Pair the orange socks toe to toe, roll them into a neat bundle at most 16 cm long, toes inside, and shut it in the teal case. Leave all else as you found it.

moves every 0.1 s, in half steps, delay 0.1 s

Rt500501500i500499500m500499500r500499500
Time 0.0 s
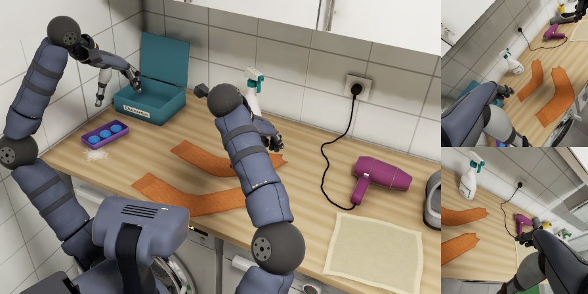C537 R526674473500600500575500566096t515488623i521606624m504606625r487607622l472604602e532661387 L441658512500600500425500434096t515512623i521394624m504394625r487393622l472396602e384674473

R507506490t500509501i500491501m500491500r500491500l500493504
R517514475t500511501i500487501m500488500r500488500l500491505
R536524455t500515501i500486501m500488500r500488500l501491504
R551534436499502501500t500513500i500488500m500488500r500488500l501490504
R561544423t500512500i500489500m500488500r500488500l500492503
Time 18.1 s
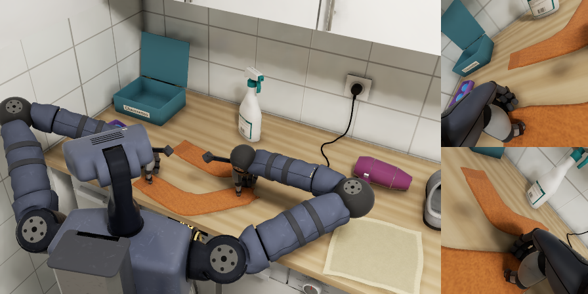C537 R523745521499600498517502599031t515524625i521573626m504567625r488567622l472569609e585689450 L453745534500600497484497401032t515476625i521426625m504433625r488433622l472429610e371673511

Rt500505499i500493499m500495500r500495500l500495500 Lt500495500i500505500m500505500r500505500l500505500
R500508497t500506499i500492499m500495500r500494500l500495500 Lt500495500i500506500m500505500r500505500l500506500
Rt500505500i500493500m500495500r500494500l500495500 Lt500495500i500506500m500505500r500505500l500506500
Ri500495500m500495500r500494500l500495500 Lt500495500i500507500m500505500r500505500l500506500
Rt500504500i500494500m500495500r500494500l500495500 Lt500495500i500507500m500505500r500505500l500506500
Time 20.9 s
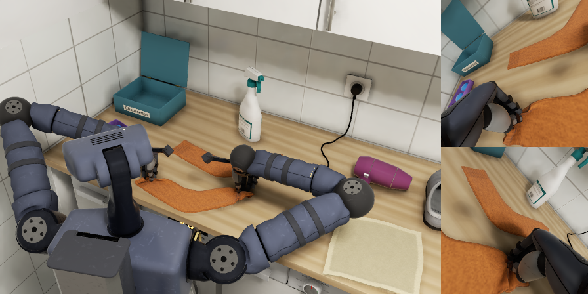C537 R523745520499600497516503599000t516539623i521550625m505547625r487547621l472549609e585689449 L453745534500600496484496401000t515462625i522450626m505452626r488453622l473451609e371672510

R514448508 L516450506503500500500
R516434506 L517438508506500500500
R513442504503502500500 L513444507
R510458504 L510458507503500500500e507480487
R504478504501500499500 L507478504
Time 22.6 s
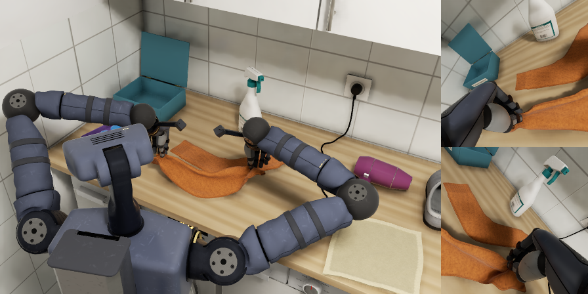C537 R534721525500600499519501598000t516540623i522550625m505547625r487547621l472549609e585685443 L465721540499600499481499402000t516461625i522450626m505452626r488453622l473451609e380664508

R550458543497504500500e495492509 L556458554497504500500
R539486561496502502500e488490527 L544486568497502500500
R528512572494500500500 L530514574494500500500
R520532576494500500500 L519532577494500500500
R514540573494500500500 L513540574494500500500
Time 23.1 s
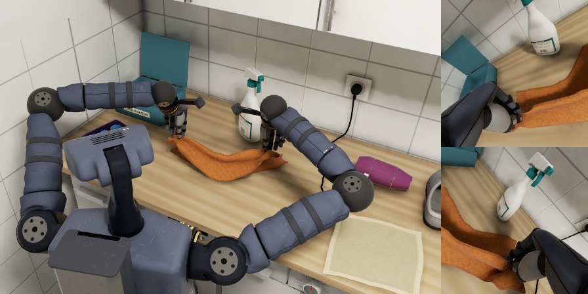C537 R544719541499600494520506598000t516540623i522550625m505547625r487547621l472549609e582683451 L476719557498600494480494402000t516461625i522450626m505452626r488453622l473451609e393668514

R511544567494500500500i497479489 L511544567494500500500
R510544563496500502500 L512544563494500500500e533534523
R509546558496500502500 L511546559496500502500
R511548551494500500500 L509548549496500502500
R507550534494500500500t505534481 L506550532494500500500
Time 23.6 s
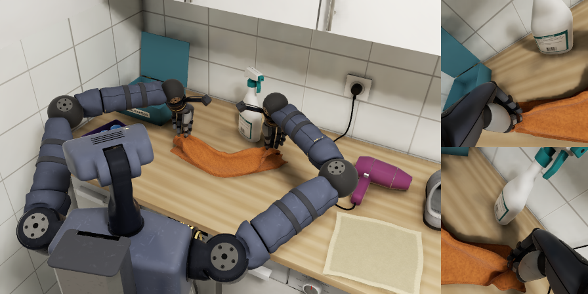C537 R548731557497599488519512597000t515540623i521550625m504547625r487547621l472549609e577686465 L479731574497599488480488403000t516461625i522450626m505452626r488453622l473451609e402678520

R504548517496500502500 L502548518496500499500
R500544506496500502500e496508510 L502544507497500500500
R500536500 L501536499497500500500
R499520499 L500522497
hold
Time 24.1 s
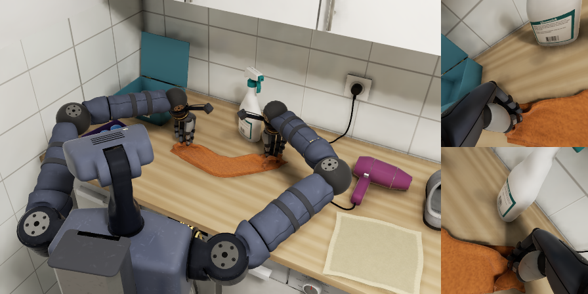C537 R548742559497599485519515597000t515540623i521550625m504547625r487547621l472549609e576689468 L480742576497599485480485403000t516461625i522450626m505452626r488453622l473451609e404685523

R499500499
hold
hold
hold
Rt504530485i498482491m500492495r500502501l499502500 L500500500499500501500t504464481i497519491m500509494r500498500l499498501
Rt502512495i499498498m500505499r499511501l498509501 Lt502483492i499503497m499496498r499489501l498490502
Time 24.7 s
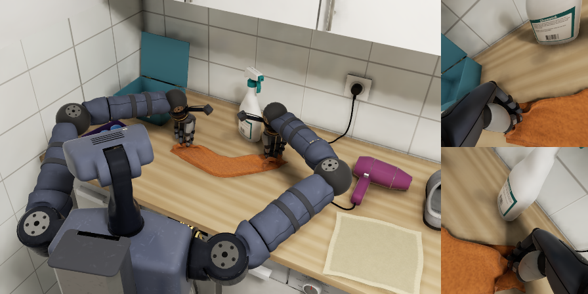C537 R548742559497599485519515597000t515540623i521550625m504546625r487547622l472549609e576689468 L480742576497599485480484403000t515461625i522450626m504453626r488453622l473450609e404685523

Rt500491501i500514501m500515501r499516501l499520501 Lt500507499i499486500m500486500r499480500l498484501
Rt500482502i500518501m501522501r500520500l501521500 Lt500517501i499482500m500482501r500480500l500483500
Rt501478502i500519499m501518500r501511499 Lt500521501i499482499m501485500
Rt500487501i500510499m501511500r501509499 Lt499513501i500490500m501488500r501493499l501493499
Rt500496500 Lt500504500i500497500l501495499
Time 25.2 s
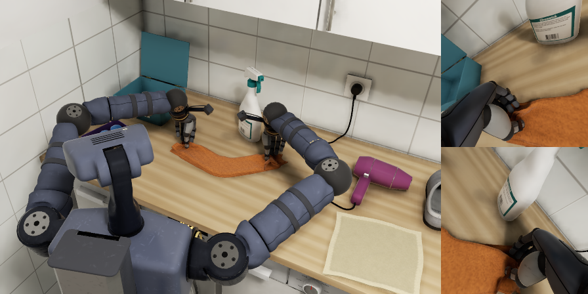C537 R548742559497599485519515597032t515523624i521571625m504569625r488568621l472572610e576689468 L480742576496599484480484403031t515477624i521429625m504433625r487430622l472431610e404685523

Rl500501500 Lm500497500
Ri500499500 Lt500499500i500501500
hold
R503488503t500492500i500508500m500509500r500508500l500509500 L500488503503500500500t500507500i500493500m500492500r500493500l500492500
R509468508504498498500r500509500 L502470510507502498500t500509500i500491500m500491500r500491500e501482493
R510448501511494497500t500493500 L498458509511506497500l500493500
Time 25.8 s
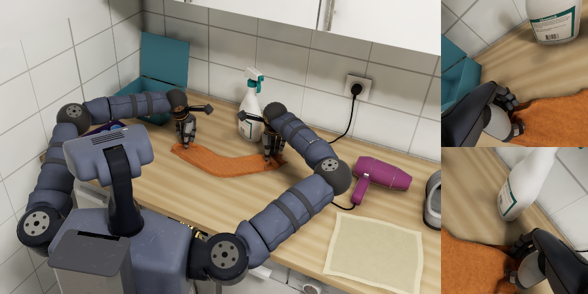C537 R548740560497599486519515597040t515519624i521574625m504575626r488575622l472577610e576688468 L480740576497599486480485403039t515480625i521426626m504426625r488425621l472423609e404683522

R508436483517490496500 L489456500511512497500l500497500
R495442452520484499500 L481464491511520497500l500498500
R480462419518478501500t500499500 L478476485508528497500
R469482398517476502500 L477488481506534497500
R466488392517476502500 L472494477503536497500
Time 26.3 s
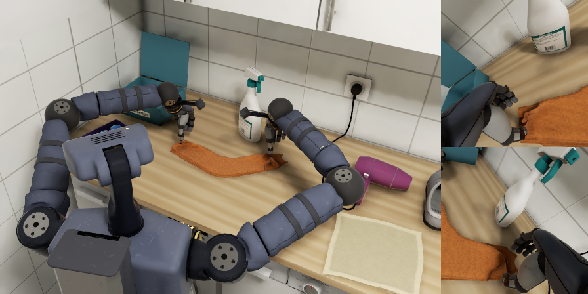C537 R547727548499600501506499600049t515515624i521579625m504579625r488580621l472581610e585690450 L476732576498600495463495407050t515486625i521420626m504421625r488420621l472418609e393681521

R466488392517476502500e537538404 L471498473503536497500e439506493
R464488391517476502500e529542407 L471498473504536498500
R465488394516476501500 L472496474504532498500
R468490397514476502500 L476496478503528497500
R472492412511478502500 L485498486501520499500
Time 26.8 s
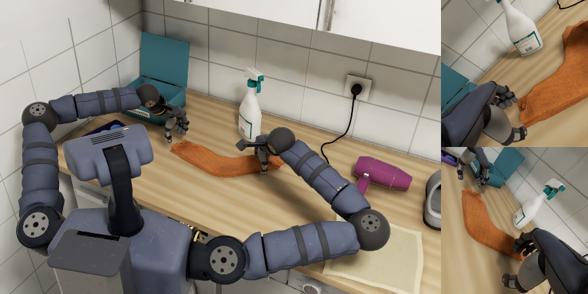C537 R537724521497598517484482597050t515514624i521579625m504579625r488580621l472581610e592703426 L469731569499600500436499423050t515486625i521420626m504421625r488420621l472418609e378683519

R480494436509484502500 L493500496
R489496462504490501500 L499500499
R495498485
hold
hold
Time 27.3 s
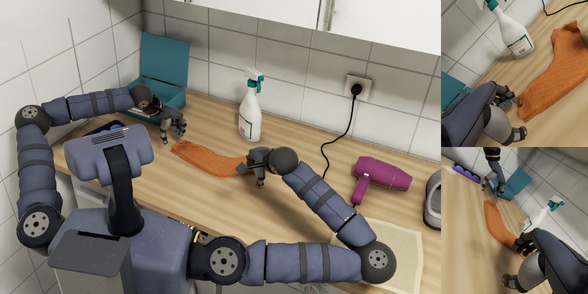C537 R533723509494597523474476594050t515514624i521579625m504579625r488580621l472581610e593709419 L467730568499600500431500428050t515486625i521420626m504421625r488420621l472418609e377684519

R500500500
R501498499 L500496500
R500488500e499486499 L500486500e500488500
R500472500e500470500 L500472500e500472500
R499458499e500458500 L500458500e500460500
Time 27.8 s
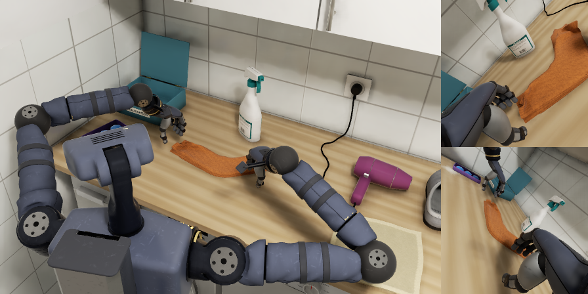C537 R533721509494597523475477594050t515514624i521579625m504579625r488580621l472581610e593705419 L467728568499600500431499428050t515486625i521420626m504421625r488420621l472418609e377681519

R499450499e500454503 L500450500e500456500
R500446500e500452503 L500448500e501454499
R500456500e500458500 L500456500e500456500
R500458500e500458500 L500458500e500458500
R500460500e500458500 L500458500e500458500
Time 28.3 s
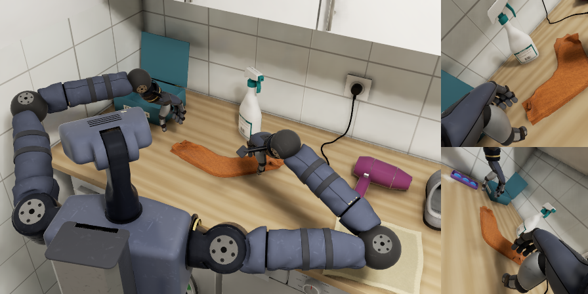C537 R533708509493597522475477594050t515514624i521579625m504579625r488580621l472581610e593694419 L467716568499600500431499428050t515486625i521420626m504421625r488420621l472418609e377669519

R500458500e500458500 L500458500e500458500
R500458500e500458500 L499458499e500458500
R500458500e500458500 L499458499e500458500
R500460500e500460500 L500460500e500458500
R499460499e500460500 L500460500e500458500
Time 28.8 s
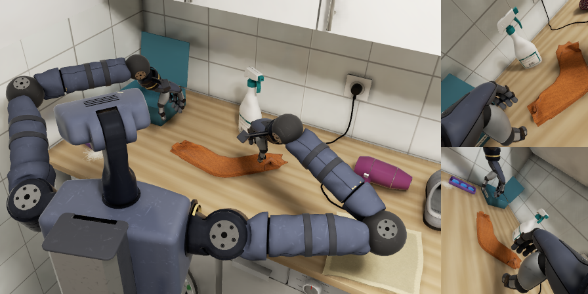C537 R533697509494597523475477594050t515514624i521579625m504579625r488580621l472581610e593682419 L467704568499600500431499428050t515486625i521420626m504421625r488420621l472418609e377658519

R500464500e500460497 L500464500e499460501
R500474500e501466496 L500474500e499466501
hold
hold
hold
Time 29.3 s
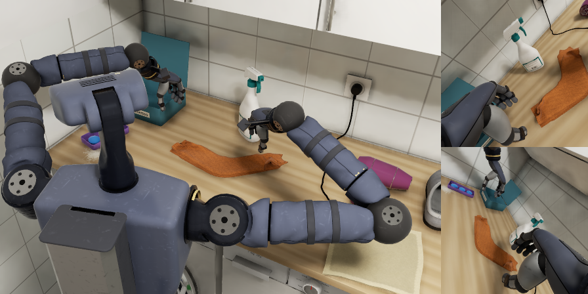C537 R533691509494597522474477594050t515514624i521579625m504579625r488580621l472581610e593676418 L467698568499600500431499428050t515486625i521420626m504421625r488420621l472418609e377652519

hold
hold
hold
B500500493
R500498500 B500500481
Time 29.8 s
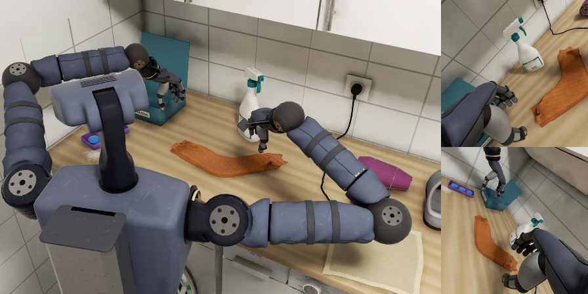C537 R533691509494597523475477594050t515514624i521579625m504579625r488580621l472581610e593676418 L468698568499600500431500428050t515486625i521420626m504421625r488420621l472418609e377652519

R501498499 B500500466
L504498498 B500500454
R504500496 L506498497 B500500443
R503500497 B500500435
B500500428
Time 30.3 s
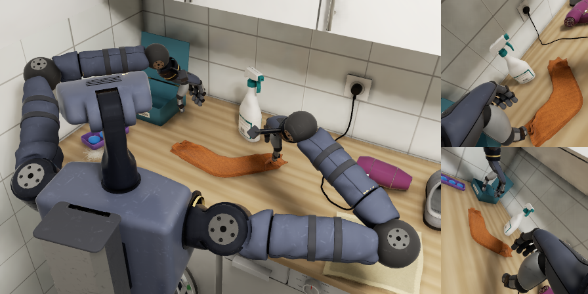C537 R546690495497597523489477597050t515514624i521579625m504579625r488580621l472581610e590676393 L491698564499600500421500439050t515486625i521420626m504421625r488420621l472418609e396651531

B500500424
B500500423
L501500499 B500500425
B500500429
B500500436
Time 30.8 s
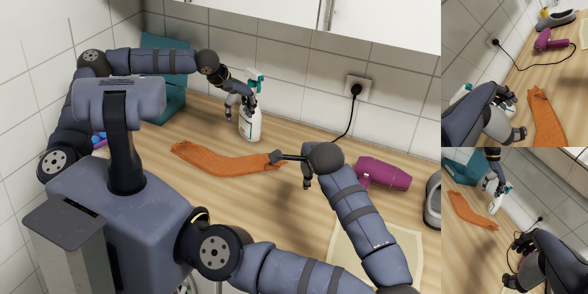C537 R564690466504597523516477596050t515514624i521579625m504579625r488580621l472581610e578676356 L529698547499600500407499463050t515486625i521420626m504421625r488420621l472418609e430651542

B501500445
L497498503 B501500455
B500500467
L497500503 B500500481
R497498503
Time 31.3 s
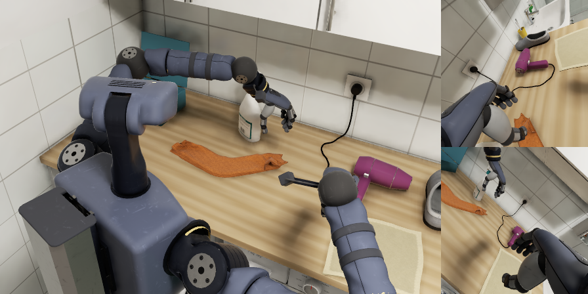C537 R570691446507597522533477592050t515514624i521579625m504579625r488580621l472581610e567676338 L550698532499600500402499480050t515486625i521420626m504421625r488420621l472418609e448652544

L494500503
R499500504
hold
hold
L502516510500504500500t500502500i500498500m500498500r500498500l500498500
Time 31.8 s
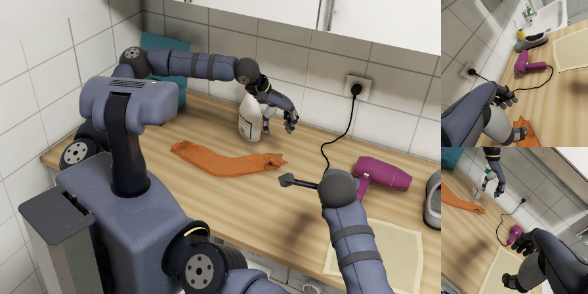C537 R570690447508597522533477592050t515514624i521579625m504579625r488580621l472581610e568676338 L550698533499600500402500480050t515486625i521420626m504421625r488420621l472418609e448652544

L507534525500506500500
L510556542500510500500
L513570553500514500500
L515582557500518500500
L517586559500518497500e515558511
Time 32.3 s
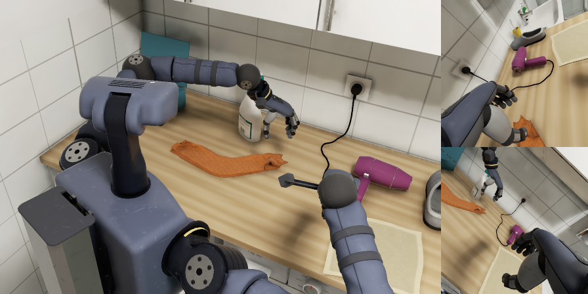C537 R570690447508597522533477592050t515514624i521579625m504579625r488580621l472581610e568676338 L553711542499600500401499489054t515488625i521419626m504419625r488418621l472416609e450663548

L515582557500516497500
L513572553501514499500
L510556539500512500500
L508538527500508500500
L503518514501504499500
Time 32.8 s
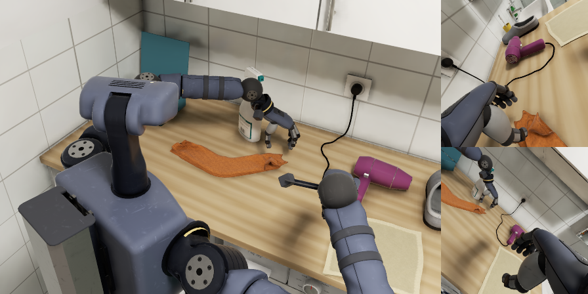C537 R570690447508597522533477592050t515514624i521579625m504579625r488580621l472581610e568676338 L557730555500600500400500503054t515488625i521419626m504419625r488418621l472416609e454676548

L500504503
hold
hold
L496518499500500506500t500504500i500496500m500496500r500496500l500496500
L491540498499500510500
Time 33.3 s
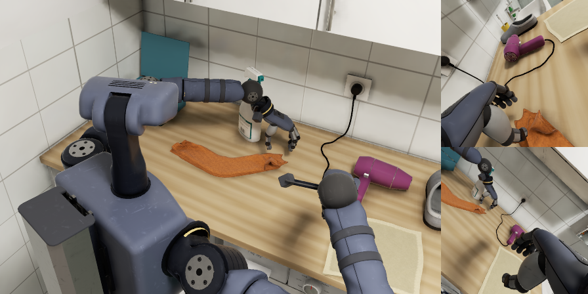C537 R570690447508597522533477592050t515514624i521579625m504579625r488580621l472581610e568676338 L557731556500600500400500504054t515488625i521419626m504419625r488418621l472416609e455677548

L489552498499500513500
L489550500500500511500e511512497
L493542499502500507500e508506497
L497530497
L499516499
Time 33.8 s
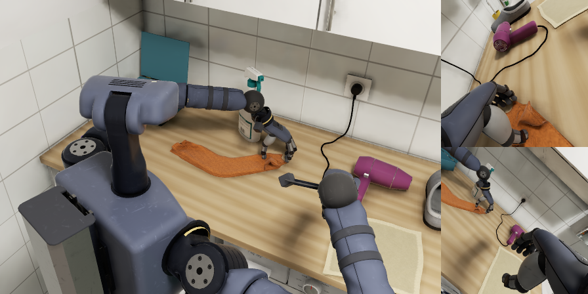C537 R570690447508597522533477592050t515514624i521579625m504579625r488580621l472581610e567676338 L554744556491600501400491504061t515491625i521415626m504415625r488414621l472412609e457681548

hold
hold
Lt500496500i500504500m500504501r500505500l500505500
Lt500495500l500506500
Lt500495500i500505500m500505501r500505500
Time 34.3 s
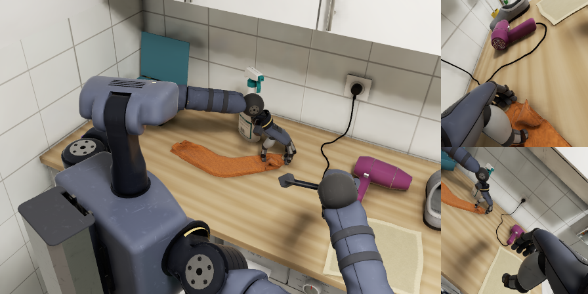C537 R570690446508597522533477591050t515514624i521579625m504579625r488580621l472581610e567676338 L554744555492600501400492504056t515489625i521418626m504418625r488418621l472417609e457681548

Lt500496500i500505500m500505500r500505500l500505500
Lt500496500i500505500m500505500r500505500l500505500
Lt500496500i500505500m500505500r500505500l500505500
L500502500499500501500t500496500i500505500m500505500r500504500l500505500
Lt500496500i500506500m500505500r500504500l500505500
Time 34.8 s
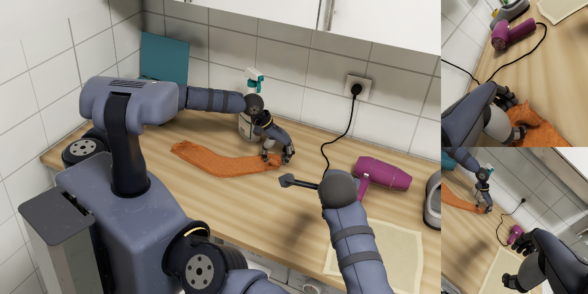C537 R570690446508597522533477591050t515514624i521579625m504579625r488580621l472581610e567676338 L554745555491600501400491504043t515483625i521425626m504425625r488425621l472424609e457681548

Lt500496500i500506500m500505500r500504500l500506500
Lt500495500i500506500m500505500r500504500l501505500
Lt500495500i500506500m500505500r500504500l501505500
Lt500495500i500506500m500505500r500504500l500505500
Lt500494500i500506500m500505500r500504500l500505500
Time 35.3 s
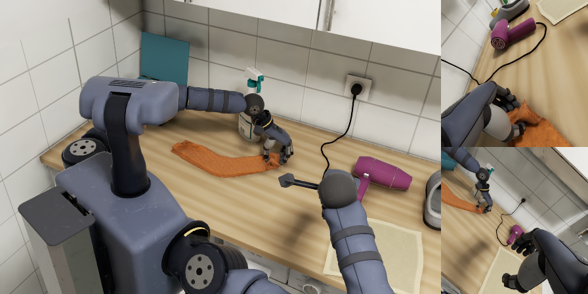C537 R570690446508597522533477592050t515514624i521579625m504579625r488580621l472581610e568676338 L554745555491600500400491504029t515477625i521434626m504433625r488431621l473432609e457681547

Lt500494500i500506500m500504501r500504500l500505500
Lt500494499i500506499m500505500r500504500l500505500
Lt500494500i500506500m500505500r500504500l500505500
Lt500494500i500506500m500506500r500504500l500505500
Lt500495500i500505500m500505500r500504500l500505500
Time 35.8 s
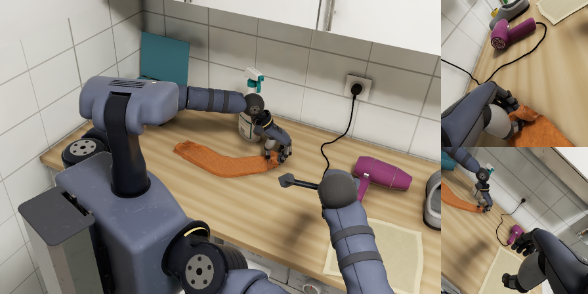C537 R570690447508597522533477592050t515514624i521579625m504579625r488580621l472581610e568676338 L554745555491600500400491504014t515471625i521442626m504440625r488437621l472440609e457681547

Lt500493500i500507500m500505500r500504500l500505500
Lt500492499i500507499m500506499r500504500l500505500
L500500500t500492499i500508498m500506499r500504500l500505500
Lt500495499i500507498m500506500r500504500l500505500
Lt500496499m500505500r500504500l501505500
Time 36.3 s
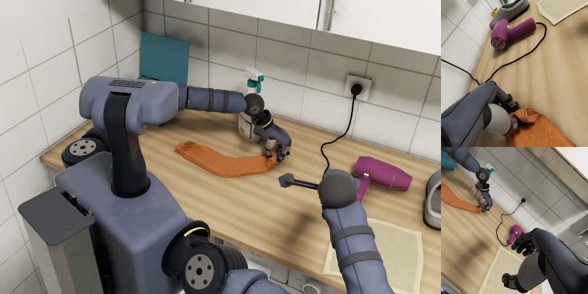C537 R570690446508597522533477592050t515514624i521579625m504579625r488580621l472581610e567676338 L554745555491600500400491504005t515467626i522448626m504447626r488443621l472448609e457681547

Li499502499m500506499r500504500
Lt501487497i499507498m500504498r500509500
Lt503471490i498514495m501507496
Lt505459480i498521490m501510493
Lt506457477i497524488m501512493
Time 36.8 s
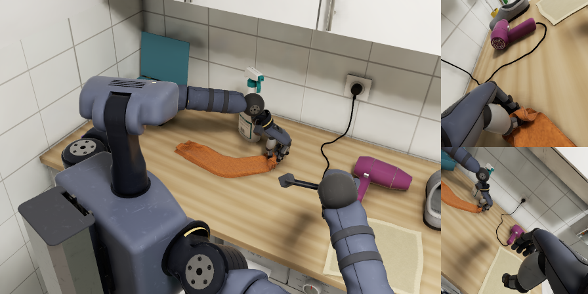C537 R570690446508597522533477591050t515514624i521579625m504579625r488580621l472581610e567676338 L554745555491600500400491504002t515465625i521448626m504449626r488453621l473451609e457681547

hold
hold
hold
L491482498500500494500t506459478
L481462497501500487500
L469444496501498479500i497526487
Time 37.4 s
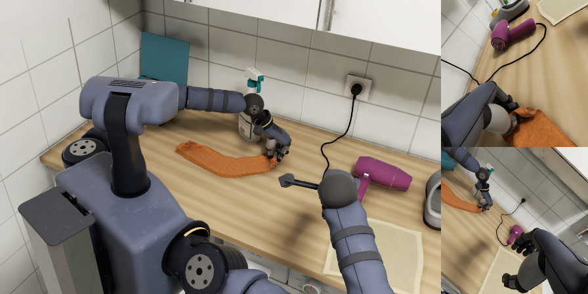C537 R570691447508597522533477592050t515514624i521579625m504579625r488580621l472581610e567676338 L553742555494600500400494504001t515464625i521447626m501449626r488453621l473451609e453679549

L456438492499498475500
L440448488498500473500
L431464486499500475500
L426480486499500475500e394502506
L426490483499500475500
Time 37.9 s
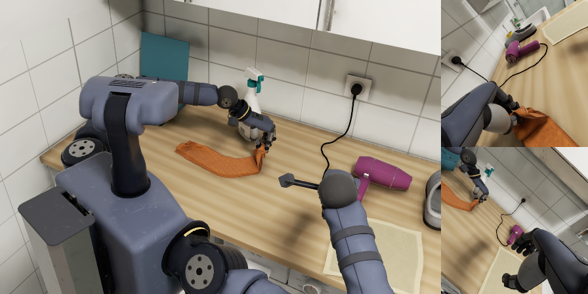C537 R570690447508597522533477592050t515514624i521579625m504579625r488580621l472581610e567676338 L540730553517599500401517503000t515464625i522447627m501449626r488454621l473451609e426677554

L431504486499500475500
L440516485499502475500
L449526488499502472500
L453534489499500472500
L454536491499500472500
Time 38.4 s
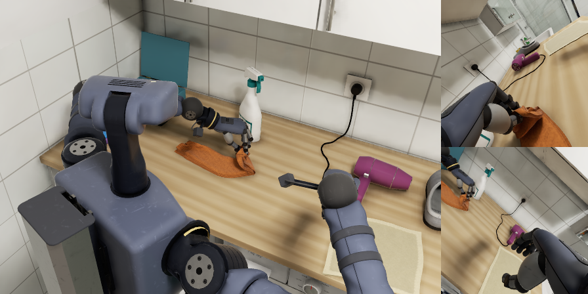C537 R570690447508597522533477592050t515514624i521579625m504579625r488580621l472581610e567676338 L524733549541591499409541503000t516463625i522446627m501449626r488454621l473451609e403685551

L459536489498502473500
L469530493498500479500
L477522495501500484500
L481516497501500487500t505461479i496527487
L486512498500500492500t504467484i497522490m503508495r500497501l499497500
